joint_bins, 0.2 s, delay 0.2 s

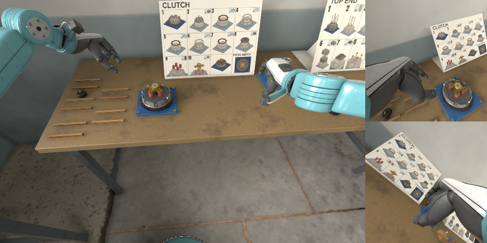R joints 91 66 -97 121 13 -59 86, 584 -294 942, 45 -5 -89, 89 -5 45, 39, tips 15 9 125, 15 84 125, 6 43 74. L joints 74 37 -48 78 68 -64 38, 665 180 979, -2 -51 -86, -100 3 1, 22, tips 15 -21 124, 15 -72 125, 6 -44 74. Torso joints 255. Base. Camera 164 -5 1302, 61 -4 -79, -7 -100 0

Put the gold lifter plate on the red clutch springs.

done
